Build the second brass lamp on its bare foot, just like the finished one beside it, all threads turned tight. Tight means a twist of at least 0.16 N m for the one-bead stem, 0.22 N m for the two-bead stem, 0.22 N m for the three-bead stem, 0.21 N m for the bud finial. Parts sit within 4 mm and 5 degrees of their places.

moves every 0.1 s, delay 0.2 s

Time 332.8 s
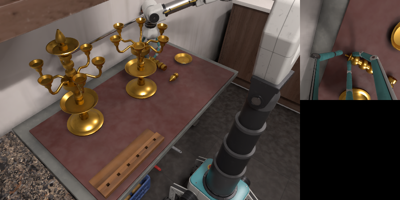C545 R500688526500600500569500428032t500465700i515506702m486505703e587585515

R502490497501500501500e504491505
R504480495502500501500e510486509
R508470492503500502500
R510465488503500503500
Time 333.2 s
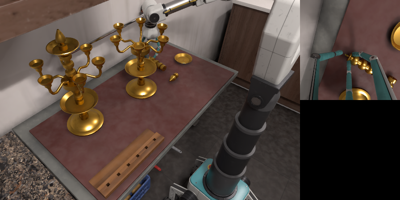C545 R501686526500600501569501428031t500465700i515506703m485504703e588583517

R513464485504500504500
R515466483505500505500
R517469480506500506500
R519472478506500506500
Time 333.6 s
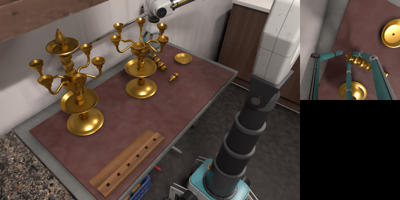C545 R504675523495600506569507428031t500465700i515505703m485503702e596577522

R520475476506500506500
R522478475506500506500
R522480475505500505500
R523483474505500505500
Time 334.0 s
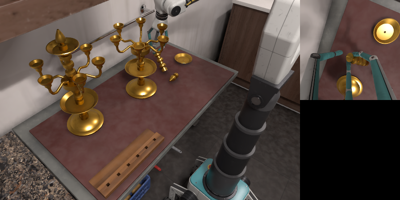C545 R509668517489599512568517429031t500465700i515506703m485502702e604575526

R522487475i486498496m515499496e518496505
R520490477503500502500i486497496e515497504
R518493479m515500496e512498503
R517495480i485495496m514500497e512499503
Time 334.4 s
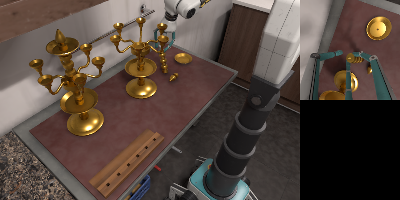C545 R517663509483597518567525430032t500465700i515507704m485502702e613574528

R518497480e510501502
R517499481e510501502
R512500486i486496496e507503501
Ri486497496e506502501
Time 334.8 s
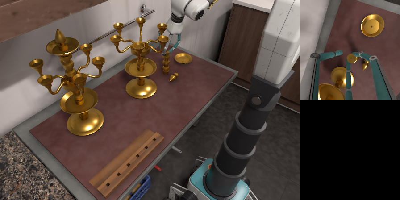C545 R522662503482597519567526430031t500465700i515507704m486500702e615574529

R503501496m509502498
Rm509503499
Ri486496496
R500500499
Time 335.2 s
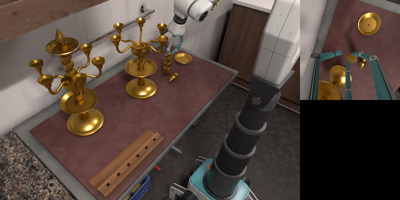C545 R524662501482597519567526430032t500465700i515507704m484499702e616574529

R500500500500500500500
R500501500i489497497m511503498
Ri489498497m511502498
Ri488498497
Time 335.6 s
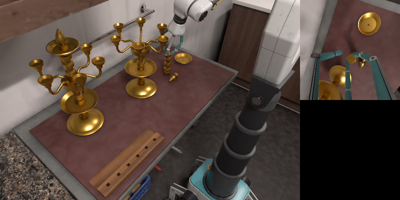C545 R524662501482597519567526430032t500465700i513507703m483499702e616574529

Rm510502498
hold
Ri513507500m487507500
Rm489507499
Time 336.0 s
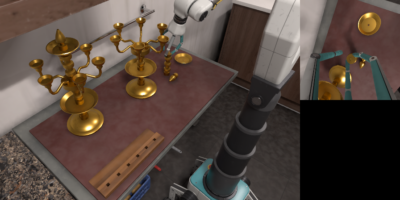C545 R524662502482597519567526430031t500465700i512508703m484499702e616574529

Ri513506500m489506499
Rt500499500i513506500m487508500
Ri506503500m485511500
Ri503502501m483513501
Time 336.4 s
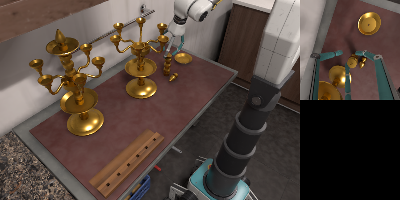C545 R524663502483597519567526430049t500465700i525514703m471505701e616575529

Ri498500501m488511502
Ri499500499m504503500
Ri500500497m512499498
Ri502501497m513498498
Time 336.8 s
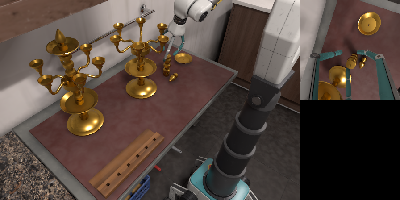C545 R524663502483597519567526430067t500464700i529517704m454520703e616575529

Ri502501498m508499498
Rm512499497
Rm514498496
Rm515498496
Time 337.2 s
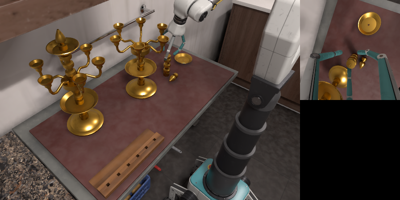C545 R524663502482597519567526430060t500464700i531518700m466518700e616575529

Rm509498498
Rm500498502
Rm492500503
R500499497m485501504
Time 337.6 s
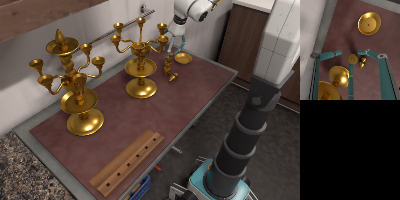C545 R524663502483597519567526430052t500464700i531518700m480516697e616575529

R498500493497500497500m481503503
R496502488494500494500m482504502
R494505486491500491500m492504500
R494508486489500489500m506501499
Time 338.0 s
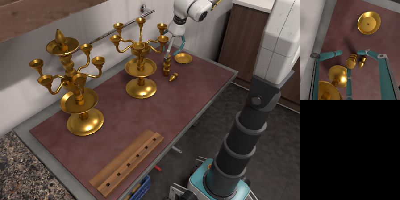C545 R524663501484597517567524430064t500464700i531518700m460517702e616575529

R495510490488500489500i500500499m513499498
R496510494489500490500m512498498
R498507497m507499499
hold
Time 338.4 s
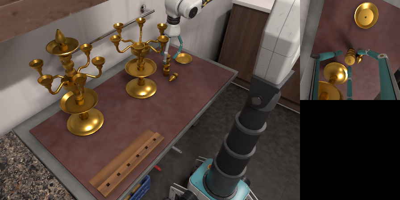C545 R523666496497600504569505428061t500464700i531518700m466519700e608575527

R501500499499500499500
R501499499
R500499499
hold
